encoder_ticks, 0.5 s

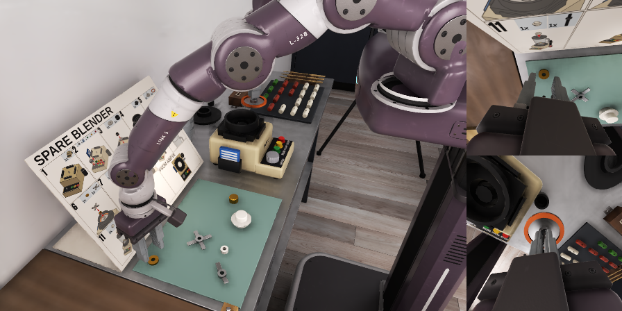R joints -3 44 23 95 -1 17 -42, 449 -166 161, 1 0 -100, 72 -69 1, 7. L joints 27 70 38 34 0 39 -42, 494 405 46, -1 0 -100, -27 -96 1, 33. Torso joints 827. Base. Camera 156 784 632, 29 -76 -58, -93 -35 -1
2009,2550,2312,3129,2041,2241,1570,7,2350,2847,2476,2433,2047,2489,1570,33,827,0,0,2048

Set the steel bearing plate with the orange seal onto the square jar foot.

1857,2520,2276,3112,2050,2329,2095,0,2349,2847,2476,2433,2048,2489,1569,33,827,0,0,2048
